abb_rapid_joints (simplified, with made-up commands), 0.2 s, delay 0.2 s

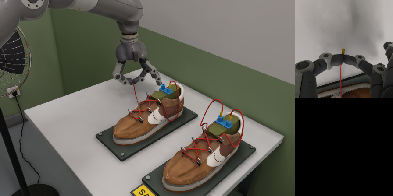R joints -4 55 -10 57 -15 77 16, 794 -24 54, 5 -5 -100, 75 -66 7, 0, tips 0 -13 158, 30 99 175, 0 8 161, -30 97 175. Torso joints 684. Camera 36 -491 551, 74 40 -54, 48 -87 3
MoveAbsJ [-3.9,55.3,-10.0,56.9,-15.4,76.9,15.5], v10, fine, tool0;
g_MoveTo 0.0;
Set_thumb [0.0,-12.9,158.2];
Set_index [30.3,98.6,174.7];
Set_middle [0.0,7.6,160.8];
Set_ring [-30.3,97.4,175.0];
Set_torso [683.6];

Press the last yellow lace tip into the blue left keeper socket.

MoveAbsJ [-6.2,56.0,-12.7,52.8,-23.4,85.8,8.6], v150, fine, tool0;
Set_thumb [0.0,2.3,147.9];
Set_index [30.3,96.5,175.9];
Set_middle [0.0,-18.4,141.5];
Set_ring [-30.3,94.3,175.8];
